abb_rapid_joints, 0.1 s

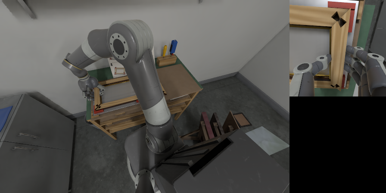R joints 0 26 32 100 -35 68 -59, 557 231 67, 0 0 -100, 20 98 0, 33, tips 0 -28 176, 30 29 178, 0 28 179, -30 28 178. Torso joints 624. Base. Head -29 56. Camera 17 122 664, 48 -28 -83, -49 -87 0
MoveAbsJ [0.2,26.2,32.5,100.4,-35.1,67.7,-58.8], vmax, fine, tool0;
g_MoveTo 33.1;
Set_thumb [0.0,-28.5,175.5];
Set_index [30.3,28.7,177.7];
Set_middle [0.0,27.9,178.6];
Set_ring [-30.3,28.0,178.0];
Set_torso [624.3];
Set_base [0.0,0.0,0.0];
Set_head [-29.3,55.6];

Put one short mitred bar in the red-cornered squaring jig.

MoveAbsJ [0.1,26.8,32.2,101.1,-35.1,66.2,-58.0], vmax, fine, tool0;
g_MoveTo 18.6;
Set_thumb [0.0,-18.4,172.6];
Set_index [30.3,25.9,176.9];
Set_middle [0.0,19.1,176.4];
Set_ring [-30.3,22.7,176.8];
Set_head [-29.2,55.5];
